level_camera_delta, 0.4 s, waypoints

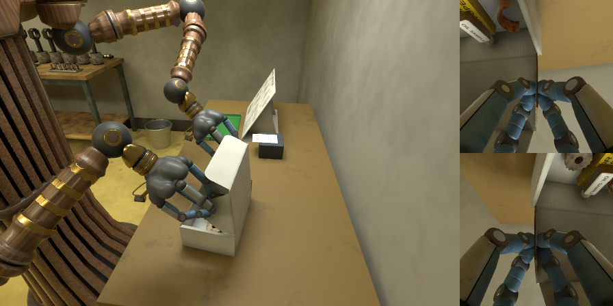R -57 471 463, 72 69 -5, 53 -51 68, 4, tips 0 -14 177, 12 -1 178, 1 10 178, -11 -2 179. L 9 472 711, 66 69 -30, -13 50 86, 5, tips 0 13 178, 11 0 179, 1 -12 179, -12 1 179. Base. Camera 659, 0 55 84, 100 1 0

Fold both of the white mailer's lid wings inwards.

R491512520501530485496t501506496i487501492m496485491r515505490 L483511487491470487495t500491495i483500490m499515491r515497491 B500500500
